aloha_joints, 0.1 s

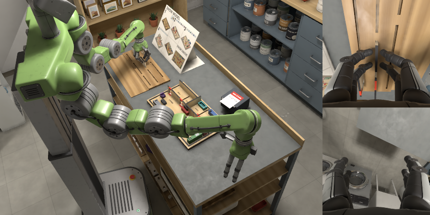R joints 26 52 37 18 128 137 62, 624 -464 299, 0 0 -100, 76 64 0, 126, tips 18 -74 147, 18 74 147, -18 74 147, -18 -74 147. L joints 53 16 50 20 33 -105 -5, 398 609 62, 0 0 -100, -97 -26 0, 16, tips 18 16 146, 18 -16 146, -18 -16 147, -18 16 146. Torso joints 796. Base. Camera 281 -1066 1353, 8 68 -73, 97 -22 -10
[0.919, 0.283, 0.881, 0.354, 0.583, -1.835, -0.079, 0.12, 0.018, 0.016, 0.146, 0.018, -0.016, 0.146, -0.018, -0.016, 0.147, -0.018, 0.016, 0.146, 0.460, 0.911, 0.653, 0.315, 2.237, 2.398, 1.074, 1.00, 0.018, -0.074, 0.147, 0.018, 0.074, 0.147, -0.018, 0.074, 0.147, -0.018, -0.074, 0.147, 0.796, 0.000, 0.000, 0.000]

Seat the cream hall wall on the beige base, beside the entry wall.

[0.918, 0.285, 0.880, 0.352, 0.583, -1.836, -0.070, 0.10, 0.019, 0.014, 0.146, 0.018, -0.014, 0.146, -0.018, -0.013, 0.147, -0.018, 0.014, 0.146, 0.460, 0.912, 0.652, 0.315, 2.238, 2.398, 1.074, 1.00, 0.018, -0.074, 0.147, 0.018, 0.074, 0.147, -0.018, 0.074, 0.147, -0.018, -0.074, 0.147, 0.796, 0.000, 0.000, 0.000]
